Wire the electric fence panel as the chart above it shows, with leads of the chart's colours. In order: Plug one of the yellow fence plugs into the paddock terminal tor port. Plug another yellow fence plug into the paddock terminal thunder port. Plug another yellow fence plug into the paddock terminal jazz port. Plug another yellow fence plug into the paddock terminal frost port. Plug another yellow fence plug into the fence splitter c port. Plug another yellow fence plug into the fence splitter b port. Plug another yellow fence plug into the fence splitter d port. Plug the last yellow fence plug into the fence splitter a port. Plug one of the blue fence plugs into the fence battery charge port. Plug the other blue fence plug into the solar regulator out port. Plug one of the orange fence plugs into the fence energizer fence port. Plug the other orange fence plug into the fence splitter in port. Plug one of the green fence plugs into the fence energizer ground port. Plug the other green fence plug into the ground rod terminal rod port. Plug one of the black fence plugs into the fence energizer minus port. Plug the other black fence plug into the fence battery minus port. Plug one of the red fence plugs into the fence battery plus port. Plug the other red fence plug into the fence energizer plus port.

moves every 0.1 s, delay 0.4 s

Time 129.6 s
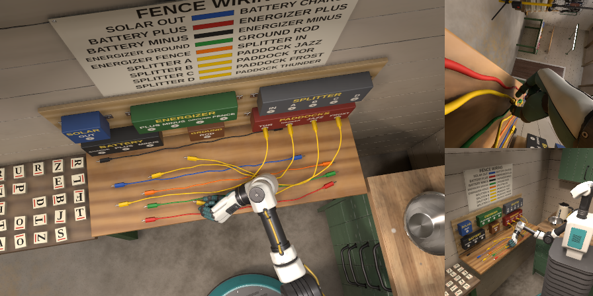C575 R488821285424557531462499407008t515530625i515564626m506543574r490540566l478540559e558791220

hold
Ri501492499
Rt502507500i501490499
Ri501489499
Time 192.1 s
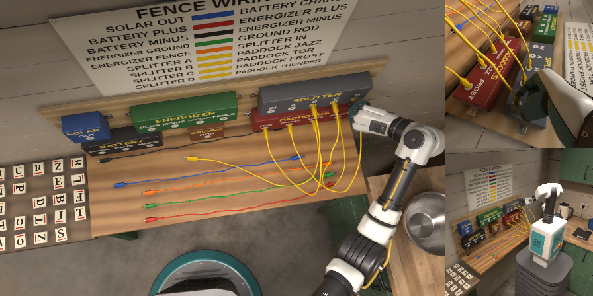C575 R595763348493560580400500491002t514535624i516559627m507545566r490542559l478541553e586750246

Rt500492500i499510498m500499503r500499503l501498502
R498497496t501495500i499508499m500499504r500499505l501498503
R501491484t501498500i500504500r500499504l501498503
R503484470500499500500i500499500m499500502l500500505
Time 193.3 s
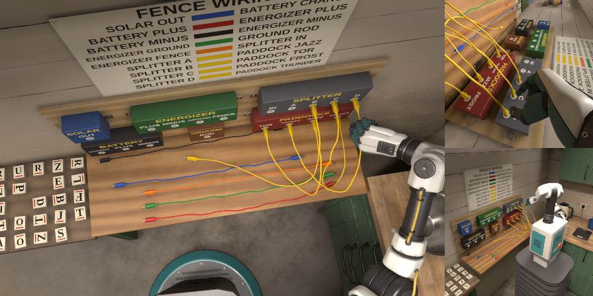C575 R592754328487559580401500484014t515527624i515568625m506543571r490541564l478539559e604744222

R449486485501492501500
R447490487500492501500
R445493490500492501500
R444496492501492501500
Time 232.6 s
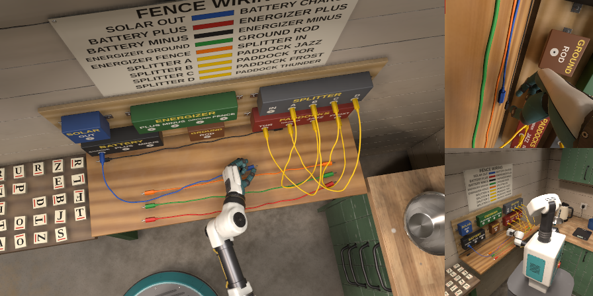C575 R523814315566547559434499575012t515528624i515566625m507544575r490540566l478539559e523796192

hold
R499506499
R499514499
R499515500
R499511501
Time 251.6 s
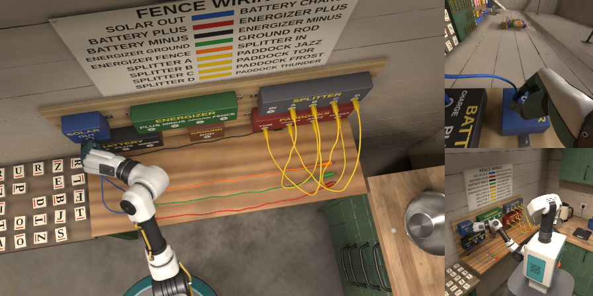C575 R412762316455544577412463470000t520537624i516558625m507545563r489543556l478542551e469790223

R499500499t498518493i503482493
R499500497t497515495i502485495
R499500497t498513496i502487496
R499499497t499511497i502490497
Rt499507498i501493498
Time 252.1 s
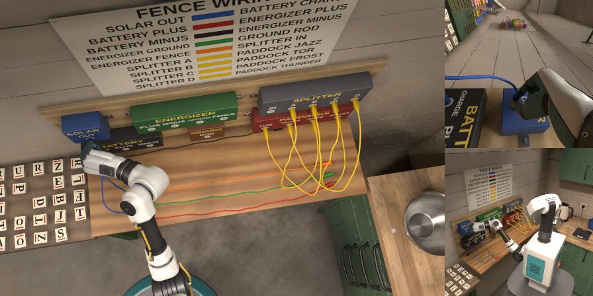C575 R412762316455544578412463470000t519537624i516559625m507545563r489543556l478542551e469790222

Rt499506498i501494498m500499502r500499502l501499502
Rm500499503r500499503
Rm500499504r500499503l501499503
Rt500507498r500499502
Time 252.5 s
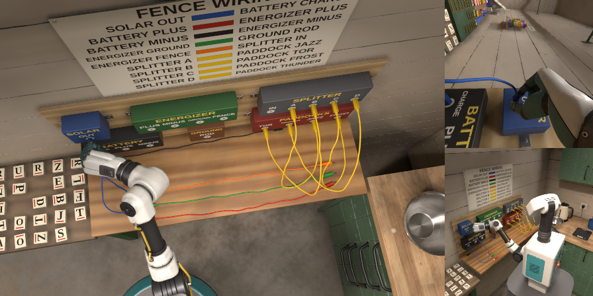C575 R412763316455544578412463470002t517536625i516559626m507545563r489543556l478542551e468791222

Rt500505499i500496499
R499498499t500502500i500499500m500500499r500500499l500500499
R499498500t500499500i500501500m500500498
Rt500497500i500503500
R499499500t500495500i500505500
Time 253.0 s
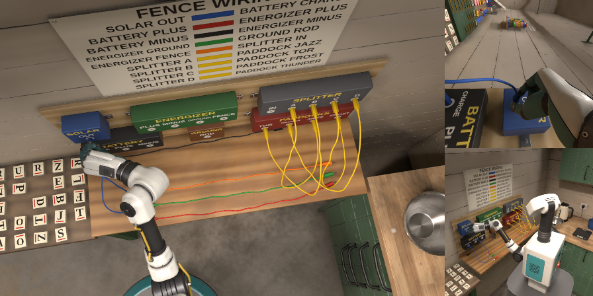C575 R412763316455544578412463470002t517535625i515560626m507544567r490541559l479541554e468791222

Rt499491499i499508499m500499503r500500502l501499502
R500497497t498495499i499503499m499500505r500500504l501498503
R506491485500499499500i500501500l501498503
R512486471500498499500m500500502r500500503l501499503
R521486461502494498500m500500502r500500502l500500502
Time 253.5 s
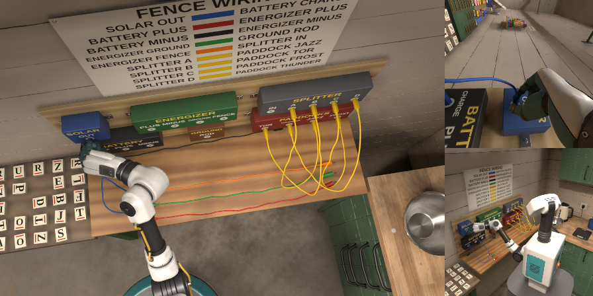C575 R412763316455544578412463470009t517530625i515565626m507544566r490542559l478540553e468791222

R528491458503490497500m500500502r500500502
R534494460503487496500m500500502r500500502l500500502
R536496466502487496500m500500502
R538498475502486495500m500500502
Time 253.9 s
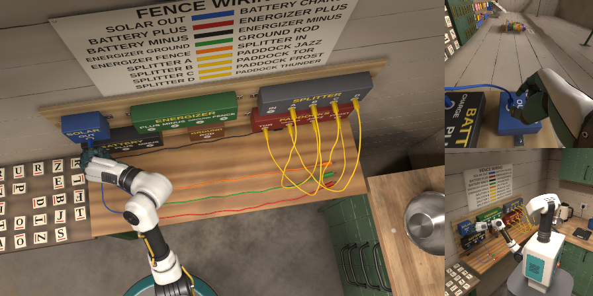C575 R417759306453544576413464467012t515527624i515566626m507543570r490541563l479538557e474793219

R539502482502486495500m500500502r500499501l500501501
R539509490503486496500m500500502
R538516494503486496500r500499501
R533526497503486496500
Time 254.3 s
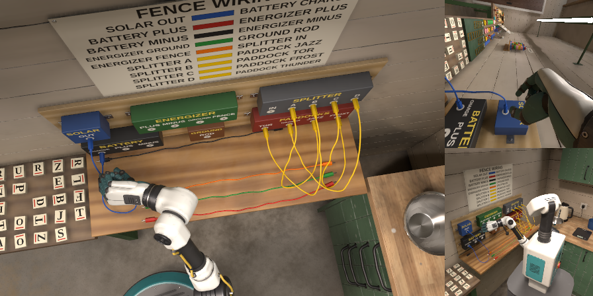C575 R433758293443544569418471450012t515527624i515566626m507543572r490541565l479538559e507791219

R527535497503486495500
R520544496503486495500
R515549496503486495500
R512553495502486495500
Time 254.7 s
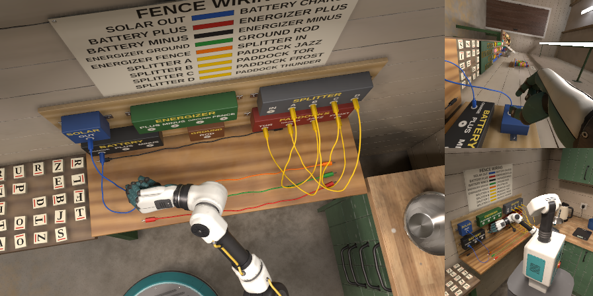C575 R448765290433545559428479434012t515527624i515566626m507543574r490540566l478539560e535775217

R511553495502487495500
R507550497503487495500
R503546500503486495500
R494540505503486494500
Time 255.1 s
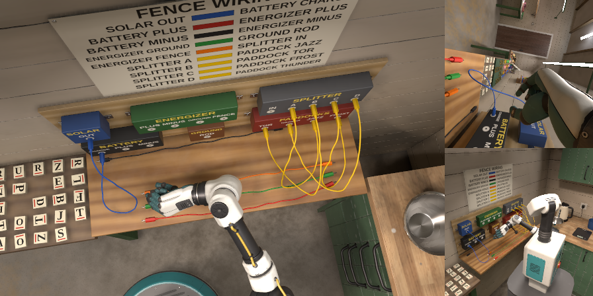C575 R456785288425547546442486420012t515527624i515566626m507543574r490540566l478539560e533778215

R486533510503487494500
R475523516503487494500
R467515520503487495500
R472506515502491496500
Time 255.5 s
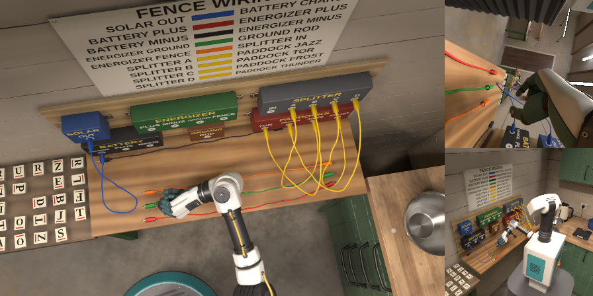C575 R457806287420550533458493409012t515527624i515566626m507543574r490540566l478539560e520786218

hold
R499499499
R502498498501500500500
hold
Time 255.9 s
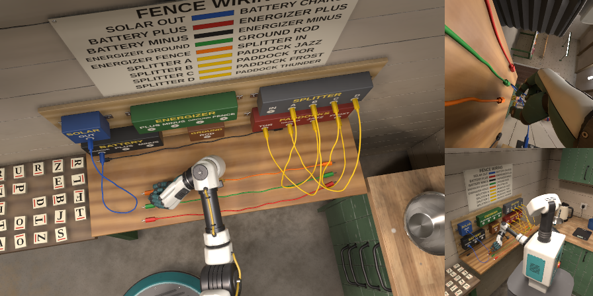C575 R446814294418554520475498403012t515527624i515566626m507543574r490540566l478539560e498785230

hold
hold
hold
R499506498
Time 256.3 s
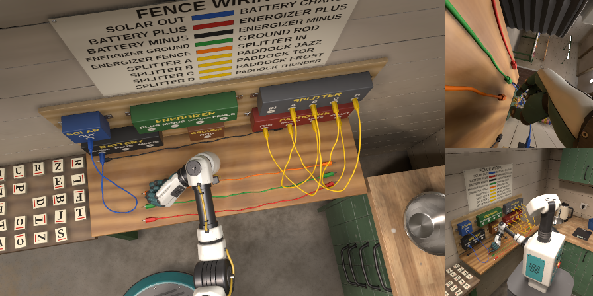C575 R446814294418554520475499403012t515527624i515566626m507543574r490540566l478539560e497785230

R500513498
R500515498
R499511500
R498507505
